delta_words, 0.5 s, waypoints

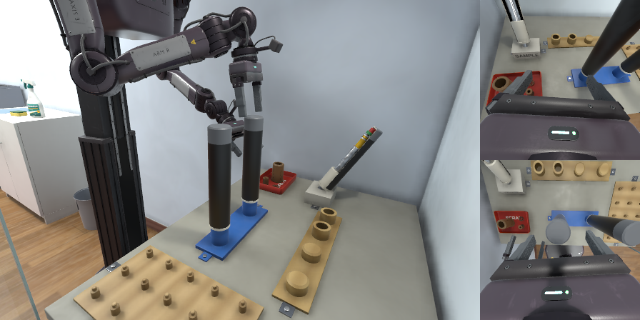R 33 92 659, 16 99 -7, -43 0 -90, 102. L 41 250 808, 61 57 -54, -66 0 -75, 110. Base. Camera 420, 1 34 94, 100 -3 0

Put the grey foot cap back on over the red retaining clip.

R left 82 up 16 near 9 tipaway 0 open 8 L left 1 B500500500
